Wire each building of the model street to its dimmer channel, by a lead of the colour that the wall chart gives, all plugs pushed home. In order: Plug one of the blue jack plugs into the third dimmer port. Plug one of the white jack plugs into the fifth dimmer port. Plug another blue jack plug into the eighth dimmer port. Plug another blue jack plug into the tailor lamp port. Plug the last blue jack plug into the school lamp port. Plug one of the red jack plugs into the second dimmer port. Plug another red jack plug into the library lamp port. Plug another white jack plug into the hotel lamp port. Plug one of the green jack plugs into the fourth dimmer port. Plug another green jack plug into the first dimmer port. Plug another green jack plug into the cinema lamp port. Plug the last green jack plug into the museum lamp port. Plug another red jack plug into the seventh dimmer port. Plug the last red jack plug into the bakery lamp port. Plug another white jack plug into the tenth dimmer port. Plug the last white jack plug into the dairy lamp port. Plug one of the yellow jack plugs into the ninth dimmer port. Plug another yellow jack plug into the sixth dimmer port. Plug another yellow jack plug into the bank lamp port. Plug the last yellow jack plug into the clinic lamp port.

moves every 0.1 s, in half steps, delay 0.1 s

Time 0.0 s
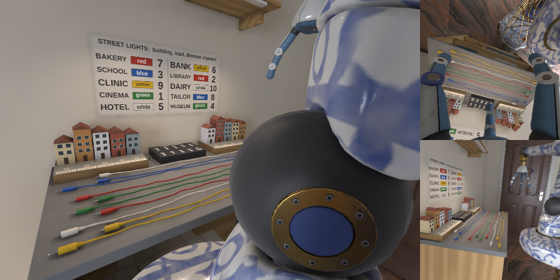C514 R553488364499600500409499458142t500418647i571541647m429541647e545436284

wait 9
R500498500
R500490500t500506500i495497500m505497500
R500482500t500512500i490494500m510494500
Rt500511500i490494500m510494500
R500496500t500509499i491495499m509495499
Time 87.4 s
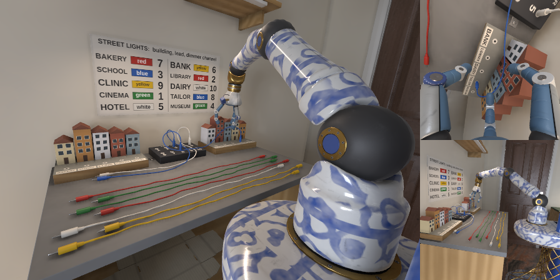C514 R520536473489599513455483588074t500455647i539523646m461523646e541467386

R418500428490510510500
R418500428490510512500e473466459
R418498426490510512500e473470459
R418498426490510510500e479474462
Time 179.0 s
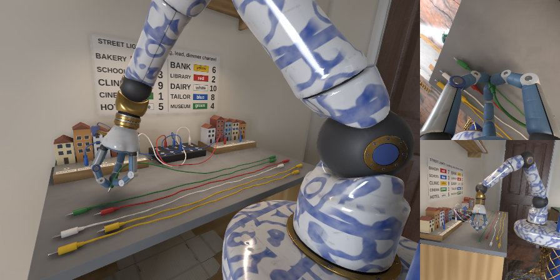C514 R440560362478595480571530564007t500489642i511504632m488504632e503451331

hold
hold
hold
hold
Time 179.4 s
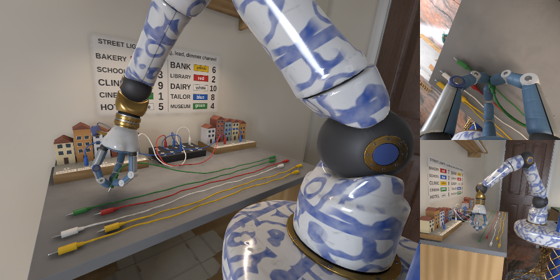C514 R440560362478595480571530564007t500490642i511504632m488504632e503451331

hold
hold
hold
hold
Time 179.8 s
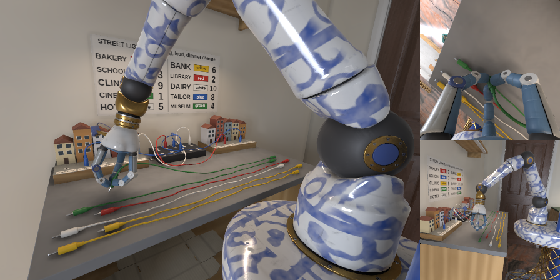C514 R440560362478595480571530564006t500490642i511503632m488504632e503451331

hold
hold
hold
hold
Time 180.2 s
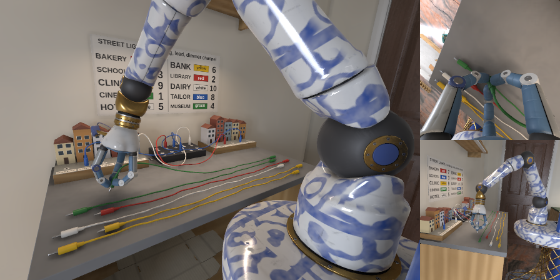C514 R440560362478595480571530564006t500490642i511503632m488504632e503451331

hold
hold
hold
hold
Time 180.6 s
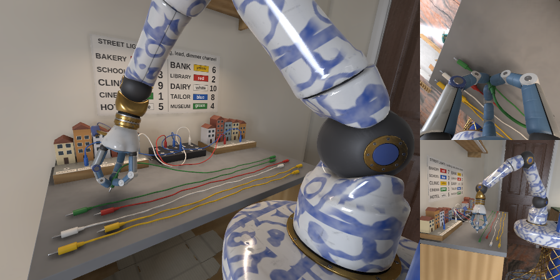C514 R440560362478595480571530564006t500490642i510503632m488504632e503451331

hold
hold
R504492511502494500500
R508480524504486501500
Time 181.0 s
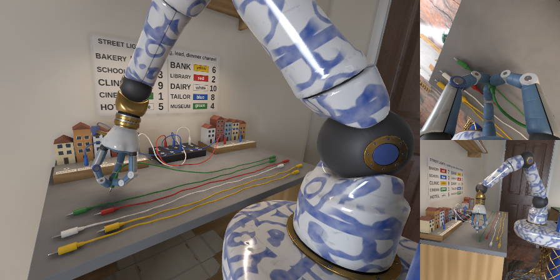C514 R440560362478595480571530564006t500490642i510503632m488504632e504451331

R514464545509474506500
R519450564513462508500
R526440580517452509500
R528436592521444510500
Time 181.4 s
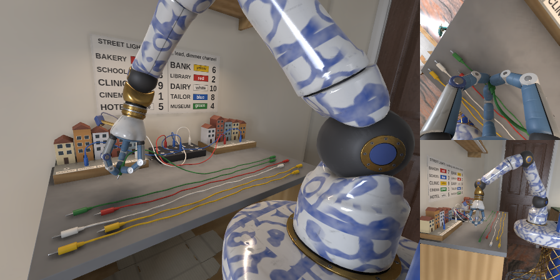C514 R444551373477596483553527580006t500490642i510503632m488504632e509449336

R529442597521444508500
R529450599521444508500
R531462599519442508500
R531472597519442508500
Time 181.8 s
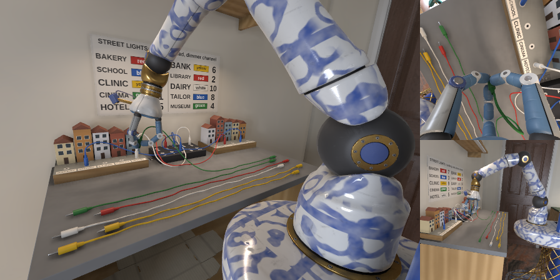C514 R449540391477596487519517597006t500490642i511503632m488504632e512448342

R531484599521442506500
R530492601523442506500
R530498601521442506500
R532500601522442504500
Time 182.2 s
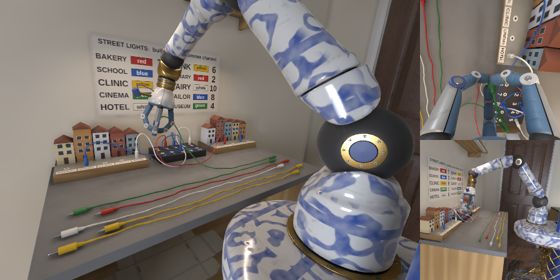C514 R455536413476597492475502597006t500490642i511503632m488504632e514452353

R532500601522442504500e504536558
R531500599522442504500
R530500601522442504500
R532500601524442502500
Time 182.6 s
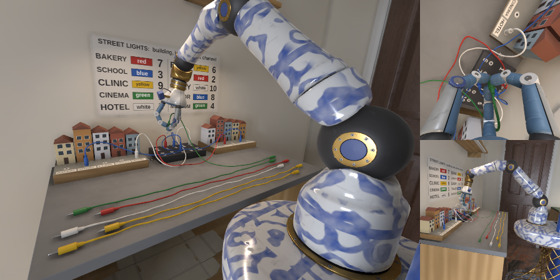C514 R463536437476597496433486573006t500490642i511503632m488504632e516462370

R532502601524442502500
R530510595522444502500
R524536580520450502500
R515560553516460501500
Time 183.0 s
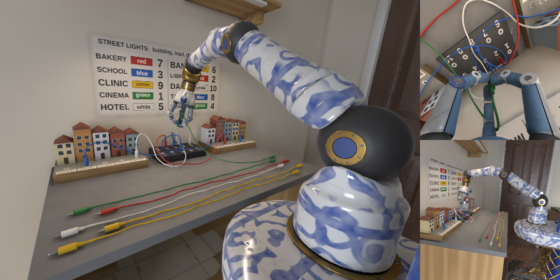C514 R470538458475597501410476536006t500490642i511502632m488504632e519477384

R507566528512474500500
R502556511508486499500
R500536500504494501500
R498518498502498500500
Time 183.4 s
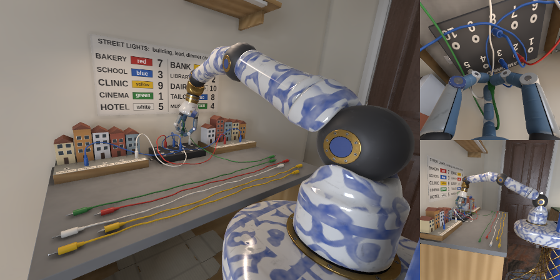C514 R471550464475597504405475519007t500490642i511502632m487504632e520481387

hold
R500500500
R500500500500500500500
hold
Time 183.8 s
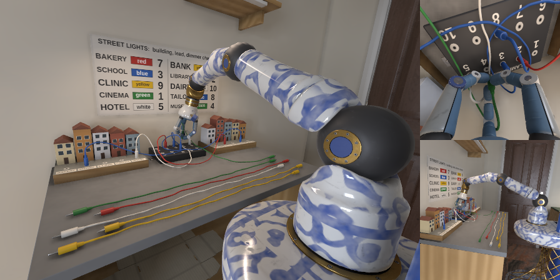C514 R471552463475597504405474517007t500490642i511502632m487504632e520481387

hold
hold
R500500498500500498500
R500502498501500494500
R501506496504502489500
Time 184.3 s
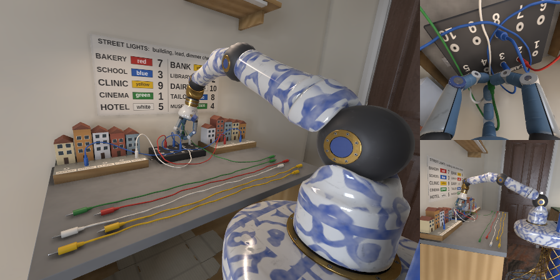C514 R471552463476597504405475517007t500490642i511502632m487504632e519481387

R501508494504502487500
R501508494504500489500
R501512496504500491500
R500512498
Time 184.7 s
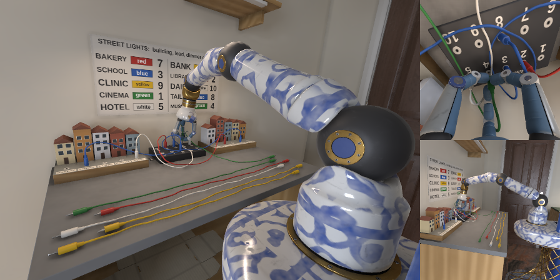C514 R472554462484598507403483517007t500490643i511502632m487504632e516481385

R500508498
R499504496
R496500491
R493498484
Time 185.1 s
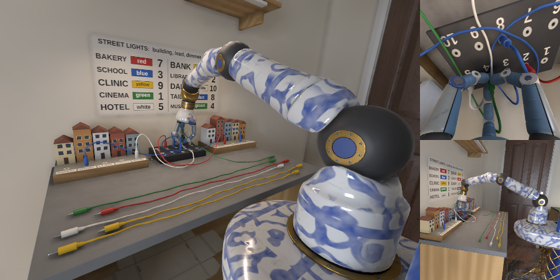C514 R471556462485599508403484517007t500490643i511502632m487503632e515481384

R490500478
R488500475
R487498473
R488500475
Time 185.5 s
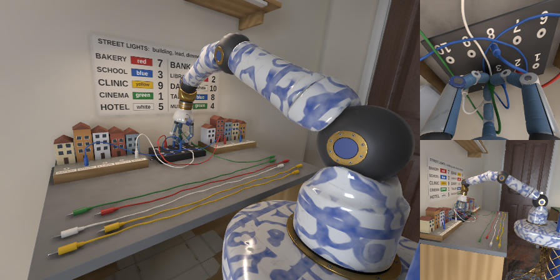C514 R469556456485599508403484517007t500490643i511502632m487503632e514476380

R491498480
R502492502
R511486526
R517484542
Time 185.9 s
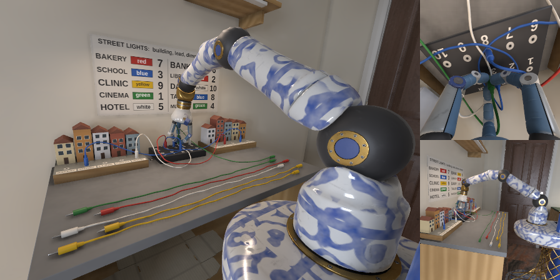C514 R468555456485599508403484517007t500490643i511502632m487503632e513475379

R515486541
R509490530
R505496517
hold
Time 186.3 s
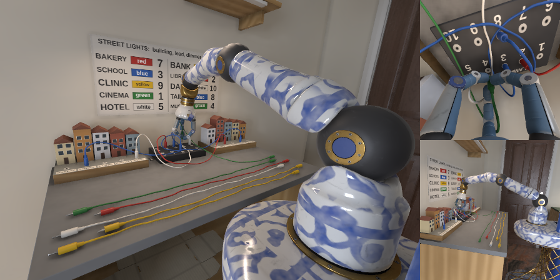C514 R471552463485599508403484517007t500490643i511502632m487503632e516483385

hold
hold
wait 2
R506502499498500500500
R513508498494500497500
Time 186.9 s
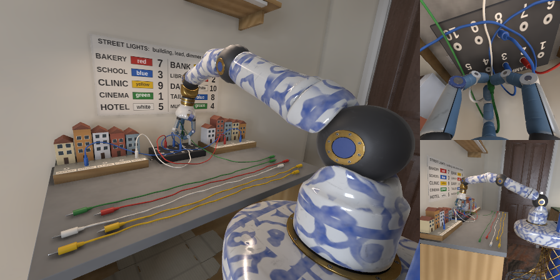C514 R471552463485599508403484517007t500490643i511502632m487503632e516483385

R515514497
R511516498496500499500
R507510497
R502508500
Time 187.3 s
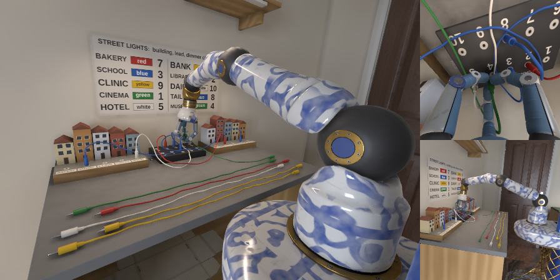C514 R474555463486599505403486518007t500490643i511502632m487503632e516484386

R494502497
R489500492
R484500485
R482500478
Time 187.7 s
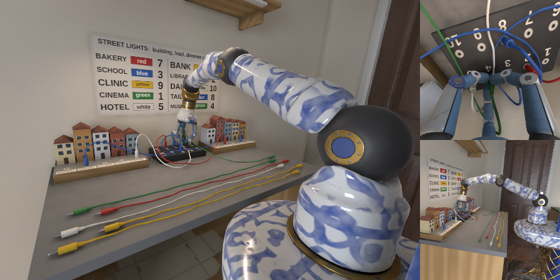C514 R472556461487599504403486518007t500490643i511502632m487503632e515483386

R481498472
R484498467
R485498469
R488498475e486484479
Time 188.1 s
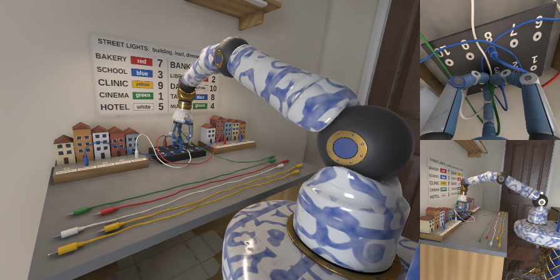C514 R469556456486599505403486518007t500490643i511502632m487503632e514479382

R500494500e492504497
R511486526e505524519
R520484546e512542535
R516486546e512552537
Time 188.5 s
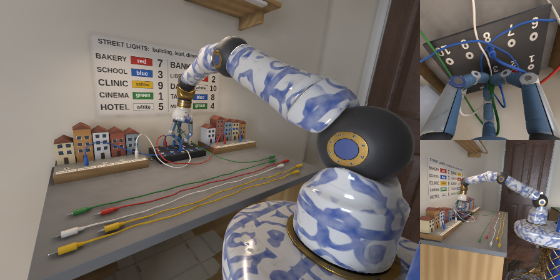C514 R470554459486599504403486518007t500490643i511502632m487503632e514482384

R511490530e509540528
R507494516e505522517
R503498507
hold
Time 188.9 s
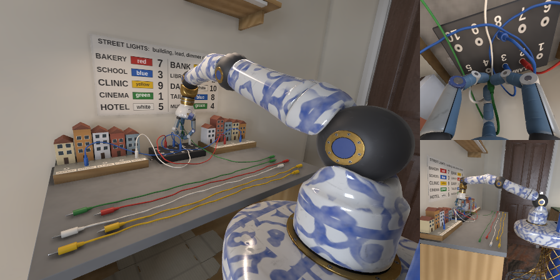C514 R471552463487599504403486518007t500490643i511502632m487503632e515488387

R500500500
hold
hold
hold
R501506496500500498500
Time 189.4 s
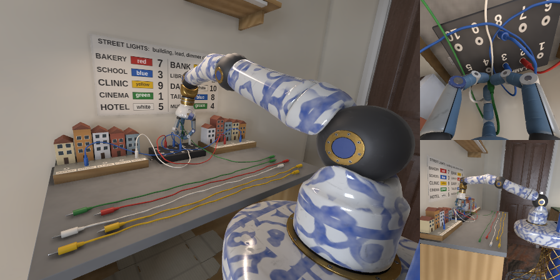C514 R471552463486599504403486518007t500490643i511502632m487503632e515487387

R501514492501500496500
R501514496
R498512502
R497510506
